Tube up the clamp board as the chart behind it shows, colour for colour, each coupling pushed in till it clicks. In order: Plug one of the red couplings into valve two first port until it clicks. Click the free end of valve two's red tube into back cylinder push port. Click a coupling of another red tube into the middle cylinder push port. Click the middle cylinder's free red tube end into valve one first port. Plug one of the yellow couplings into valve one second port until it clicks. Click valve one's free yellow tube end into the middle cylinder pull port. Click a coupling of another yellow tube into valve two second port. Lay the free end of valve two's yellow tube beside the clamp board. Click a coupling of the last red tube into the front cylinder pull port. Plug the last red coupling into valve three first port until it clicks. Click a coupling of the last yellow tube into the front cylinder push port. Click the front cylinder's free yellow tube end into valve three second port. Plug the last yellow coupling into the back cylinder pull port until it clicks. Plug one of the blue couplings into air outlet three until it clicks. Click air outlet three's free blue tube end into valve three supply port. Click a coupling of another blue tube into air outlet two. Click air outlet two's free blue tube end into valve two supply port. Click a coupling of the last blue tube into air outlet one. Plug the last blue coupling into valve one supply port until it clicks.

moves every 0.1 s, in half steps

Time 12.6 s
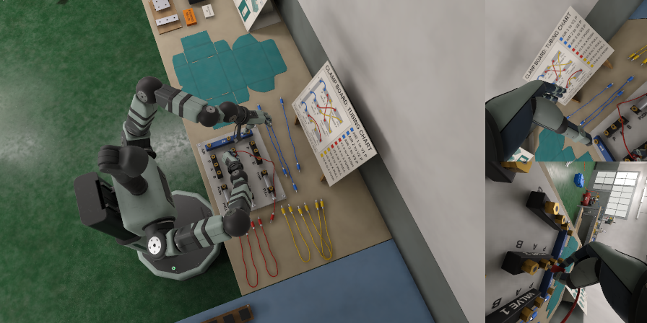C570 R477881400537568563411505546002t514529605i514549606m506538554r491535548e482796310 L499813401500600500406500466081t513510603i518411604m503411605r489410602e411764414

R502508496500478500500m500500499
R504510495500478500500
R504510495499478498500m500500499
R502510496497478499500
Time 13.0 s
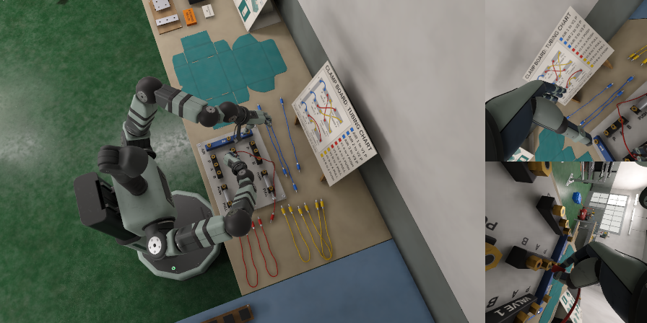C570 R478881400526568569405505531002t514529604i513549606m506538553r491536547e483798310 L499813401500600500406500466081t513510603i518411604m503411605r489410602e411764414

R502510496498486501500
hold
hold
hold
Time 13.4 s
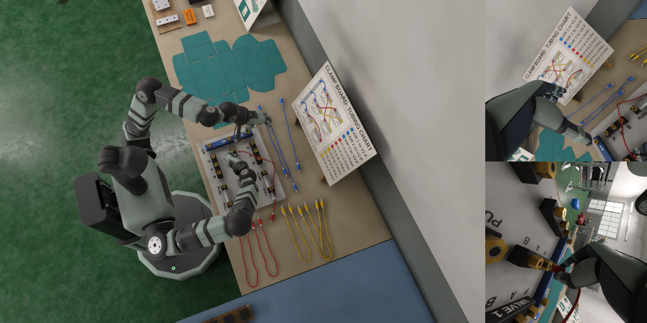C570 R478882400523568570404505527002t513529604i513549606m506538553r491536547e483799311 L499813401500600500406500466081t513510603i518411604m503411605r489410602e411764414

R499510498497510499500
R499512498497520499500
R498512497497524499500e503502493
R499510498497524499500
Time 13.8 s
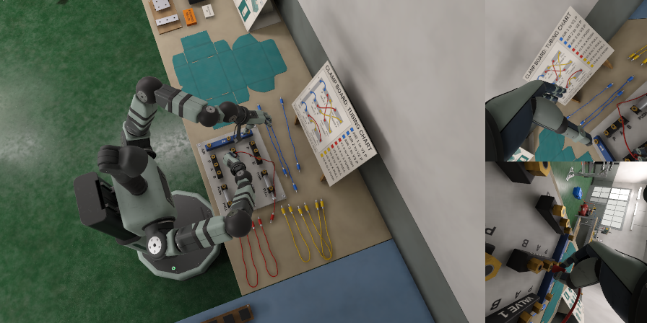C570 R477882400532568566408505539002t513529604i513549606m506538553r491536547e483799310 L499813401500600500406500466081t513510603i518411604m503411605r489410602e411763414

R501510497497516499500
hold
hold
R501504497t503520493i504479491
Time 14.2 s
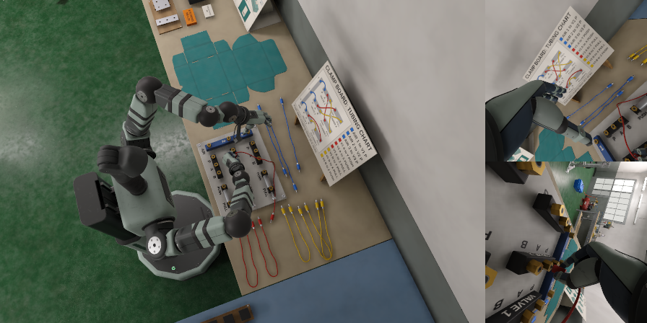C570 R477882400535568564410505543002t513529604i513549606m506538553r491536547e483798310 L499813401500600500406500466081t513510603i518411604m503411605r489410602e411763414

R499500498498500497500t501508498i501492498
R497494499491500489500t499500500i500501500
R496486501480500480500t499500500 L497498499
R492474503469500468500t499499499
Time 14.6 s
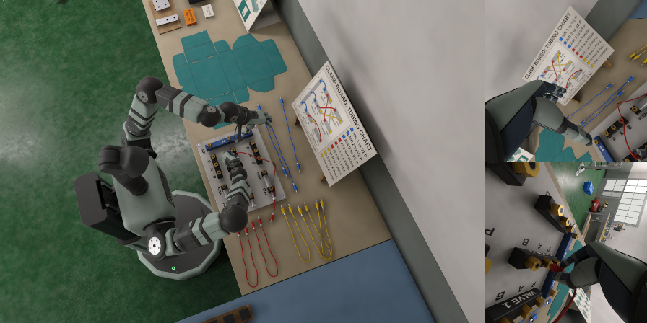C570 R478880400542570557411519542005t514527605i513552606m506538553r491536547e479792313 L500814401500600500406500466081t513510603i518411604m503411605r489410602e411763414

R491466501461500459500i500500499
R492470498457500456500t500498499i500501499
R495478496459500460500t500494500i499506499m500500502r500499502
R499486496470500469500t500494501i500507500m500501503r500499504
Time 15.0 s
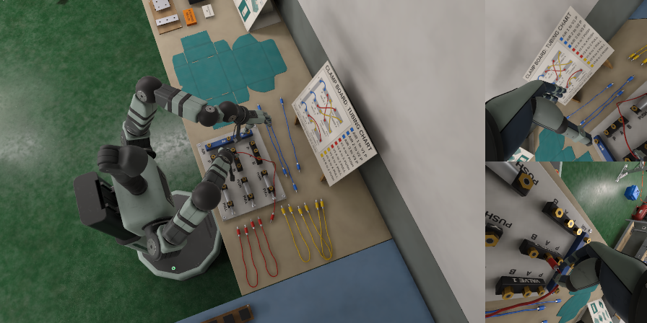C570 R477874399562568539421553532007t513526604i513553605m506538553r491536548e460776327 L499813402500600500406500466081t513510603i518411604m503411605r489410602e411763414

R501494494481500482500i500505500m500500504r500499504
R502498496492500491500t499498500i500502500m500499506r500499505
Rm500498504r500499504
R496498498500500500500m500499503
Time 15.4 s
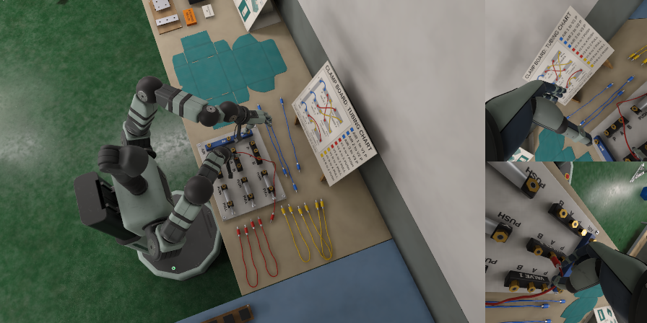C570 R478873399568566533427562527013t513521604i513558605m506537560r491534554e453774331 L500814402500600500406500466081t513510603i518411604m503411605r489410602e411763414

Rm500500503r500499502
R497500499m500500502
R504500502r500500501
R509502503m500500501
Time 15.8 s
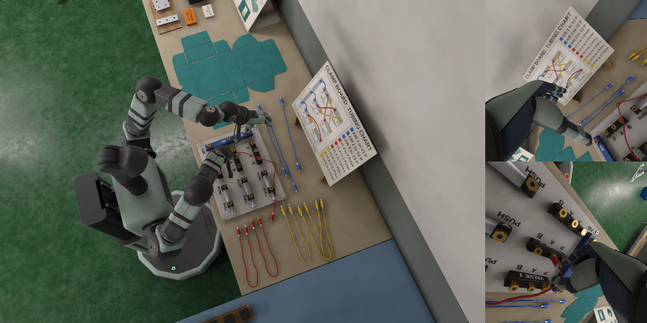C570 R478873399568566533426562527013t513521604i513558605m506537562r491534555e454774331 L499813402500600500406500466081t513510603i518411604m503411605r489410602e411763414

R506504501
R500508500
R496510501
R494512502
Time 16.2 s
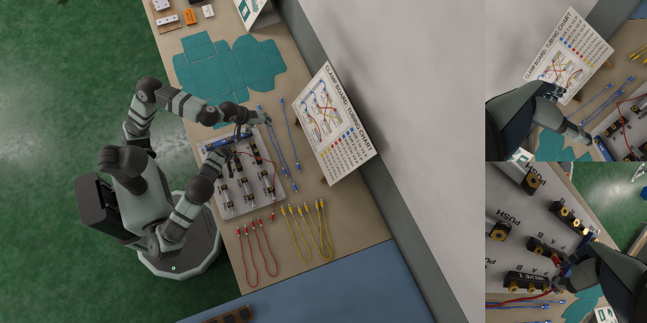C570 R478875400568566533426562528012t513521604i513555605m506536562r491534556e454775332 L499813402500600500406500466081t513510603i518411604m503411605r489410602e411763414

R491514501
R493516500
R494516499i499508502
R497516499i499511503
